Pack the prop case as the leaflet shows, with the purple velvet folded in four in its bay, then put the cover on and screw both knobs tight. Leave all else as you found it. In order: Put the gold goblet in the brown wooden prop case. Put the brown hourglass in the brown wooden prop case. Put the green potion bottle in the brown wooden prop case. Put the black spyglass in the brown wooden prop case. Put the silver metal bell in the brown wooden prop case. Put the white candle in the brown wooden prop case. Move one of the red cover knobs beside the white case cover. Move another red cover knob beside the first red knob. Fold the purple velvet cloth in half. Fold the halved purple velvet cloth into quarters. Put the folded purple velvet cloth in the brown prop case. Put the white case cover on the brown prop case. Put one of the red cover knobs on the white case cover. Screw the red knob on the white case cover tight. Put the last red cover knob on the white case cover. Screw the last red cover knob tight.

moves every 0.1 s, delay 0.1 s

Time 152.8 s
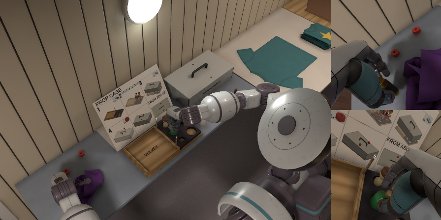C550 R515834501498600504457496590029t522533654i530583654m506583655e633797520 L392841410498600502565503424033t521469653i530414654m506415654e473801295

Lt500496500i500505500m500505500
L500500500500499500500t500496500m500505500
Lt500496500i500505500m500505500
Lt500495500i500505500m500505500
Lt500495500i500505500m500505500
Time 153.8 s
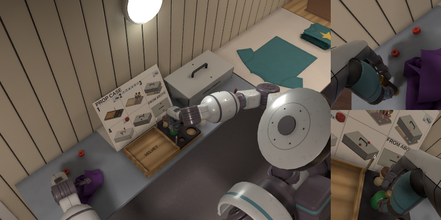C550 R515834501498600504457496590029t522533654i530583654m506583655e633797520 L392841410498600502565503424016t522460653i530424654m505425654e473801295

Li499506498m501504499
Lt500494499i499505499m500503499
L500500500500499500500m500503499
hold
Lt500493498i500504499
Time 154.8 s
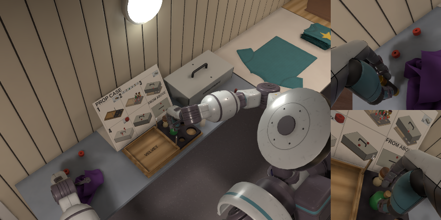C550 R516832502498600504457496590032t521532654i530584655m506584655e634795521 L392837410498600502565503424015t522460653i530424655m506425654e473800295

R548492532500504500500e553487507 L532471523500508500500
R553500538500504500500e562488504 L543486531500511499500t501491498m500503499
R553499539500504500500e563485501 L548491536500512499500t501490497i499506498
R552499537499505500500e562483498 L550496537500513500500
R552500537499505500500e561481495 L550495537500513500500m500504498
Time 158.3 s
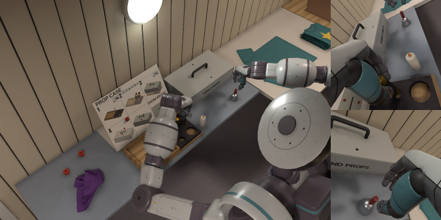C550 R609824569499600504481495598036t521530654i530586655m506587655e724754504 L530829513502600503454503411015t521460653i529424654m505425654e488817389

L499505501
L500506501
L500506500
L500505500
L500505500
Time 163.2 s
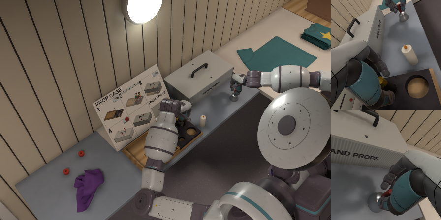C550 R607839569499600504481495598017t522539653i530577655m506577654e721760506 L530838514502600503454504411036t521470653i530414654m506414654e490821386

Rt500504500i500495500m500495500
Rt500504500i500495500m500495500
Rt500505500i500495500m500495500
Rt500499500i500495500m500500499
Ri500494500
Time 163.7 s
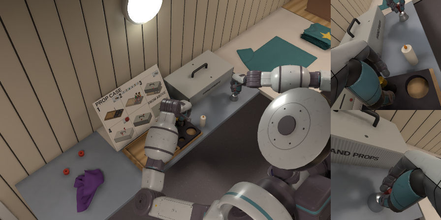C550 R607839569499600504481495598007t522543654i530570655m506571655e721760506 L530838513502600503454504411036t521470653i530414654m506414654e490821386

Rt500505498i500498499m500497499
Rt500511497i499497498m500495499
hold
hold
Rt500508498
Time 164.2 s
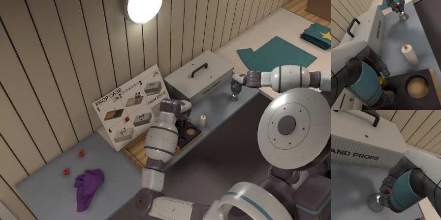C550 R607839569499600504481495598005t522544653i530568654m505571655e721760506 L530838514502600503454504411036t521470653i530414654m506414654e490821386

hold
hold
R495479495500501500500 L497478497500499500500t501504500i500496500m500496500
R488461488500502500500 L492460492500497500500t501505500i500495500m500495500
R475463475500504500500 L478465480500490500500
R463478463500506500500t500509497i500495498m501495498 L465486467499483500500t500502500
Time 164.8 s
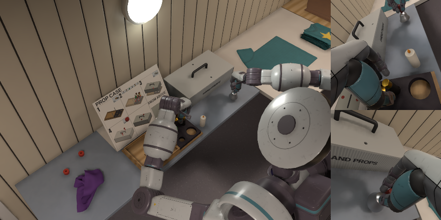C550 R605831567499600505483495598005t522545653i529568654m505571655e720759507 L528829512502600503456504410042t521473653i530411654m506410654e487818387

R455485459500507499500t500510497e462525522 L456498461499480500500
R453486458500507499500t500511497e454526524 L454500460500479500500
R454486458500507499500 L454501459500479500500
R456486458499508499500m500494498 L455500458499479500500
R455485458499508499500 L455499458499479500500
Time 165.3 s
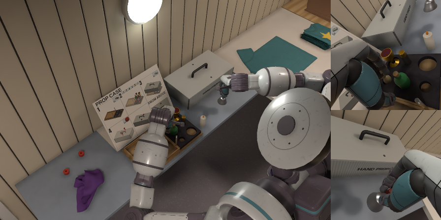C550 R583822546499600505495495600004t522545653i530568654m506571655e701771517 L507826492501600504490504401046t522475653i530409654m506409654e479820364

R456487459500507499500e434524517 L457500460499480500500
R464490466500505499500e444516512 L465501468499484500500
R474492475500504499500e457508509 L474500477499488500500
R480494480500503499500e465493510 L480501482499491501500
R481494482500503499500e468473513 L481499483500491501500
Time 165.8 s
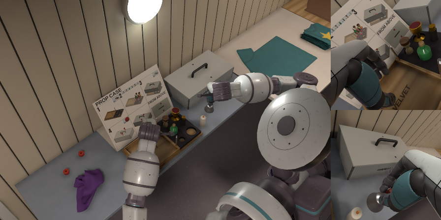C550 R563816526499600505506495600004t522545653i530568654m505571655e672782524 L486826473501600503523503403046t522475653i530409654m506409654e476820343

R479493480499504499500e467460515 L479500480500490500500
R476492477499504500500e464456514 L476500478499489500500
R475492477500504500500e461457511 L475500477499489500500
R475492477499504500500e456460506 L474500476500488500500
R471493472499505499500e447460503 L467500470500484501500
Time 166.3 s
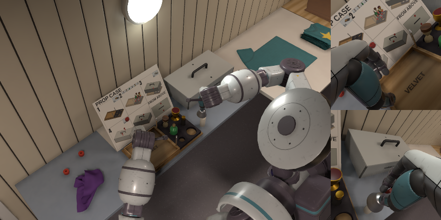C550 R551812515500600505513495599004t522545653i530568654m505571655e653763530 L475826462500600502541502409046t522475653i530409654m506409654e475818332

R468499469499506499500e442462499 L459500463499481501500
R475519477e456471497 L453500462499480500500
R487540489500501500500t499509497m501493497e473479497 L450502467500479500500
R497543498e485487498 L448504479500479500500
R501531501e490491498 L445504491499479501500
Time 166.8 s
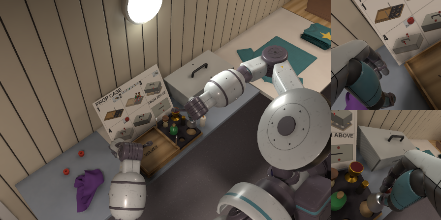C550 R538820503501600505520495598004t522545653i530568654m505571655e629746530 L452826444499600502570502428046t522475653i530409654m506409654e474814317

R501515501e496494499 L441504496499479501500
R500505500499500500500 L440507498499479501500
L439507498500479501500
L439506499500479501500
L439506499499479501500e493494528
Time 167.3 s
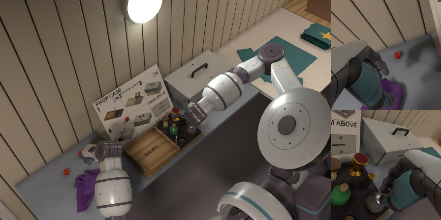C550 R539828503501600504520496598004t522545653i530568654m505571655e627744529 L421829440500600501592501460046t522475653i530409654m506409654e473814323

L440506500499479501500e492492530
L439506499499479502500e493492533
R500500500 L443509499499480502500e495492535
L459516500500486502500e499496525
L478523501500492502500e502502513
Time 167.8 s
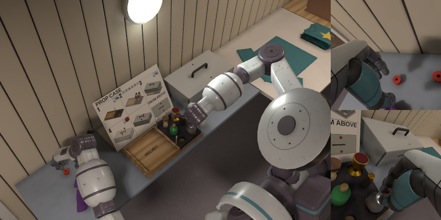C550 R539828503500600504520496598004t522545653i530568654m505571655e627744529 L388833438500600500600500498046t522475653i530409654m506409654e469810340

L492518501
hold
L501500501
hold
hold
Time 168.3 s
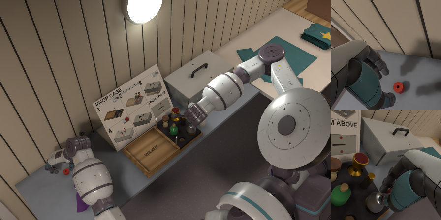C550 R539828503500600504520496598004t522545653i530568654m505571655e627744529 L382839438499600500600501505046t522475653i530409654m506409654e469810343

hold
R500501500t498510497i500496499m501493496
R501503500
R502505501
R501505501
R500505500
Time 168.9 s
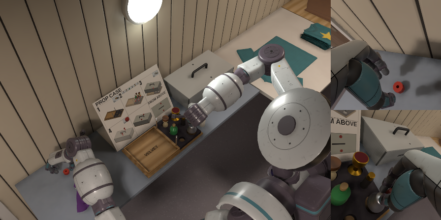C550 R539829503501600504520496598004t522545653i530567654m505571655e627745529 L383839438498600500600502505046t522475653i530409654m506409654e469810343

R500505499
R500505500
R500505500
R500505500
R500505500
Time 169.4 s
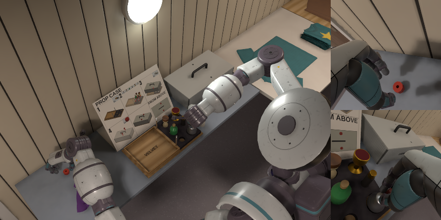C550 R539832503501600504520496598004t522545653i530567654m505571655e627746529 L383839438498600499600502505046t522475653i530409654m506409654e469810343

R500504500
R500505500
R500505500e499500500
R500505500e499500500
R500505500e497501499
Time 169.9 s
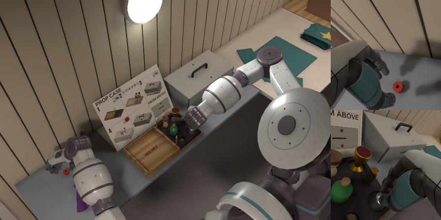C550 R539835503500600504520496598004t522545653i530567654m505571655e626748529 L383839438498600499600502505046t522475653i530409654m506409654e469810343

R500506499
R500504500
R500500500
hold
hold
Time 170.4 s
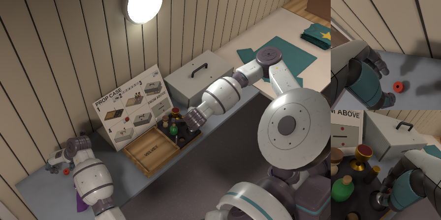C550 R539837503500600504520496598004t522545653i530567654m505570654e626748529 L383839438498600500600502505046t522475653i530409654m506409654e469810343

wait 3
R501500501t499508498i500498499m501494498
R501500500500501500500t499503499i500499500m500498499
R500500500t500499500i500501500m500501500
R500500500500499500500
Ri500501500m500501500
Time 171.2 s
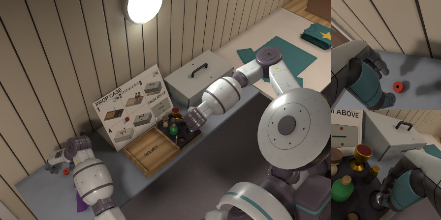C550 R539837503500600504521496598005t522544653i530568654m505571655e626748529 L383839438498600500600502505046t522475653i530409654m506409654e469810343

Rt500499500i500502500m500501500
Rt500498500i500503500m500503500
Rt500494499i500509500m500507499
Rt500490499i500512500m500509499
Rt500493500m500507500
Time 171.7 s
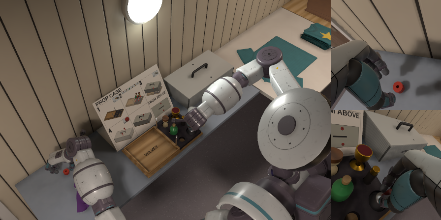C550 R539836503500600504520496598012t522541653i530572654m505575655e626748529 L383839438498600500600502505046t522475653i530409654m506409654e469810343

hold
R500497500
R502482502t500496500i500505500m500504500
R505467505500497500500t500493500i500508500m500507500e515481502
R511471509500488500500t500490500i500510500m500510500e529477503
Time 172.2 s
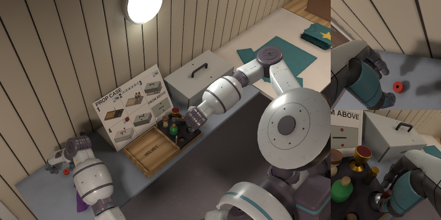C550 R539834504500600504520496598029t522533653i530582654m505583654e627747530 L382839438498600499600502505046t522475653i530409654m506409654e469810343

R516484514500479500500t500491500i500509500m500509500
R520494517499475500500
R522497520499475500500
R522498520499475500500e566494497
R522497519499474500500e567494493
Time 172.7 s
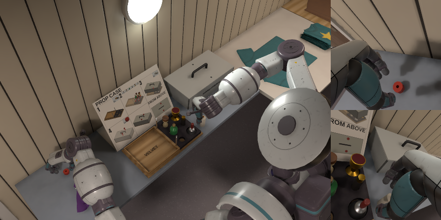C550 R548825511500600504485496599051t521522653i530594654m505594654e651739531 L383839439498600500600502505046t522475653i530409654m506409654e469810343

R522496519499474501500e566499488
R521498518499476501500 Le500501500
R513498513500485501500
hold
R498498501500499501500
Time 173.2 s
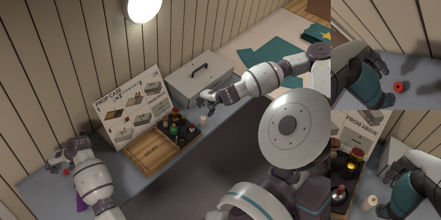C550 R558824520499600503446497584052t521522653i530594654m505594654e681740527 L383840438498600499600502505046t522475653i530409654m506409654e469811343

hold
hold
hold
hold
R501501501
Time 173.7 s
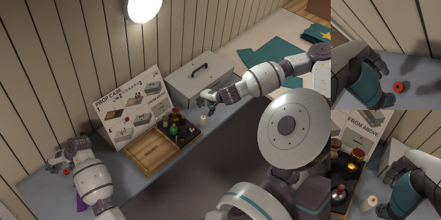C550 R558823520498600503445497584052t521522653i530594654m505594654e682740526 L383839438498600500600502505046t522475653i530409654m506409654e469810343

hold
hold
hold
R496514496t500504500i500499500m501498500e490501503
R493527493i500496500m501496500e481506505
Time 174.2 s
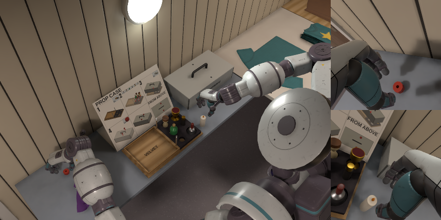C550 R558824521498600503445496584052t521522653i530594654m505594654e682740526 L383839438498600500600502505046t522475653i530409654m506409654e469810343

R493530495
R497525498t500503500i499499500m500499500
R500522499t500501500m500499500
R501520499500500500500t500501500i499500500
R500513500t500499500i500499500
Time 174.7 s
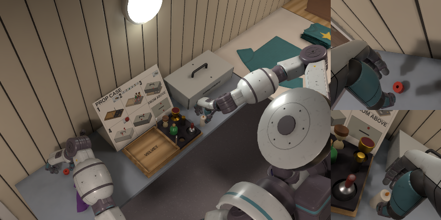C550 R556838519498600503445497584044t522527653i529592654m506591654e676744528 L383839438498600499600502505046t522475653i530409654m506409654e469810343

hold
hold
hold
hold
hold
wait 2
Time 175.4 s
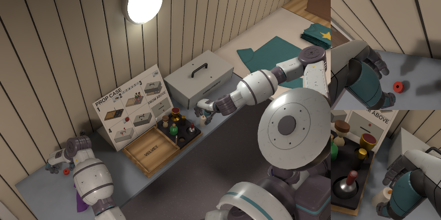C550 R556840519498600503445497584044t522526653i530591654m506590654e675746528 L383839438498600500600502505046t522475653i530409654m506409654e469810343

hold
R500499500t500503500i500498500m500497500
Rt500505500i500496500m500495500
hold
Rt500504500i500497500m500495500
Rt500504500i500497500m500495500
Rt500504500i500497500m500495500
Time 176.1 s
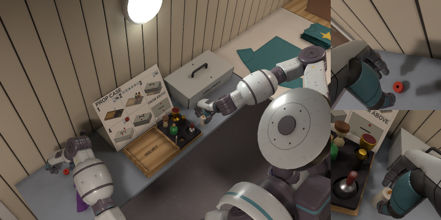C550 R556840519498600503445497584035t522530653i529587654m506585654e675746528 L383839438498600499600502505046t522475653i530409654m506409654e469810343

Rt500504500i500497501m500495500
Rt499504500i500497501m500495500
Rt499504500i500496500m500495500
Rt500499500i500494500m499500500
Ri500494500
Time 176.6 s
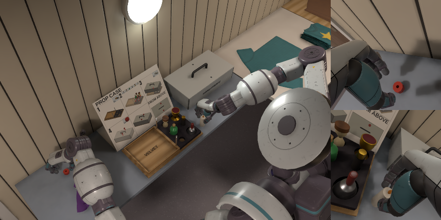C550 R556840519498600503445497584025t522535654i529582655m506578655e675746528 L383839438498600500600502505046t522475653i530409654m506409654e469810343

Ri500494500
Rt500506499i500499499m500498499
Rt500510498i500498499m501497499
hold
Ri500496498m500497499
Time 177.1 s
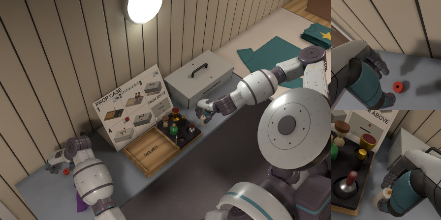C550 R556840519498600503445497584023t521535653i530579655m506578654e675746528 L383839438498600499600502505046t522475653i530409654m506409654e469810343

Rt501508498i500495498
hold
hold
R500475500e503486498
R499450499e510475497
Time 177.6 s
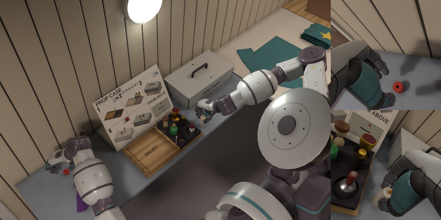C550 R556840519498600503445497584022t522536653i530579654m505578654e675746528 L383839438498600499600502505046t522475653i530409654m506409654e469810343

R498439498e510474496
R497446495500498499500t500509498i500494499m501496499e507478497
R490460491500490499500t500510498e503483498
R484478485499480499500t501511498e502490499
R479492481499474500500i500494498e498496500
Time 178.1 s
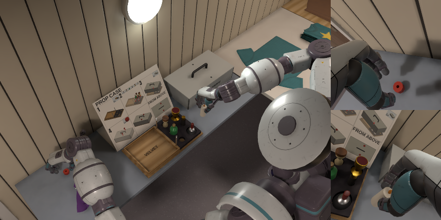C550 R554814516498600503440497580022t522536653i530578655m506578654e679735527 L383839438498600500600502505046t522475653i530409654m506409654e469810343

R477499478500471500500m500495498e494497502
R476503475500470500500e489497503
R474503475499470501500e486495503 Le499499500
R473503476499469501500e482494503 Le498499500
R474503476499469501500e478493503
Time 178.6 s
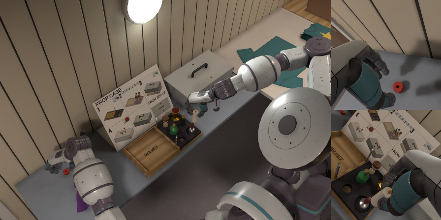C550 R541813504498600502408498540021t522536653i530578654m506577654e674732528 L383839438498600499600502505046t522475653i530409654m506409654e469810343

R474503475499470501500e473492503
R475505476499471501500e470492503
R480517481499477501500e473502504
R486528488499485500500e477508505
R494533494499492500500e483513503
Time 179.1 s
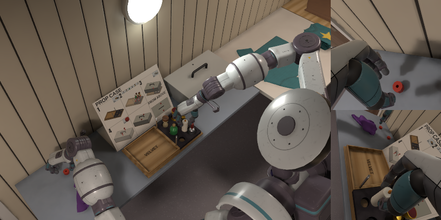C550 R529817492498600500401498488021t522536653i530578654m506577654e659729529 L383840438498600499600502505046t522475653i530409654m506409654e469810343

R499530499e493515503
R500517500
Rt500509498i499495499m500496499
Rt500508498
Rt500507498i499496499
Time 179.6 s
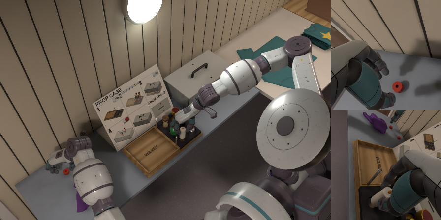C550 R527828490498600499402497481021t522536653i530578654m506577654e654734531 L383839439498600500600502505046t522475653i530409654m506409654e469811343

hold
hold
hold
R500500501
hold
hold
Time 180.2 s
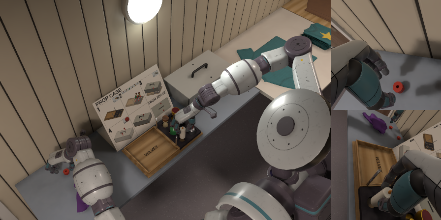C550 R527828490498600499402497481022t522536653i529579655m505577655e655734531 L383839438498600500600502505046t522475653i530409654m506409654e469811343

hold
R500501499
R499502497
R499503497
R499504498
R500505498
R500505499
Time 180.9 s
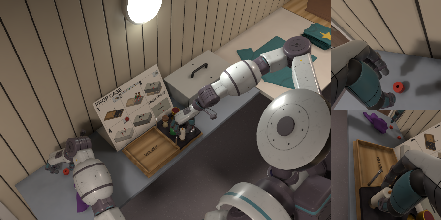C550 R526830489498600499402498481022t522536653i529579655m505577655e654735531 L383839438498600499600502505046t522475653i530409654m506409654e469811343

R500505500
R500505500
R500505500
R500505500
R500505500
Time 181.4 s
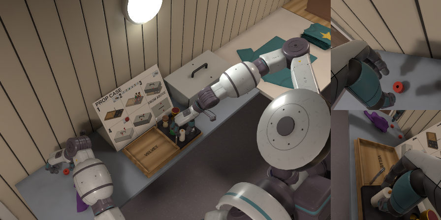C550 R526833489498600499402498481022t522536653i529579655m505577655e653737531 L383839438498600499600502505046t522475653i530409654m506409654e469811343

R500505500
R500505500
R500505500
R500505500
R500505500
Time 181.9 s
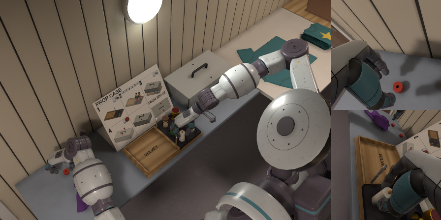C550 R526835489498600500402498481022t522536653i529579655m505577655e653738531 L383839438498600499600502505046t522475653i530409654m506409654e469811343

R500505500
R500505500
R500504500
R500500500t499509498i500495499m501496498
hold
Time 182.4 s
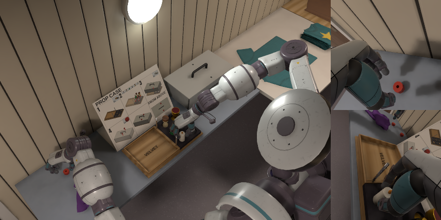C550 R526837489497600499402497481022t522535653i529578654m505577654e652740531 L383839438498600500600502505046t522475653i530409654m506409654e469811343

hold
hold
hold
hold
Rt500506499i500497499m500497499
R500500500500501500500t500501500i500499500m500499500
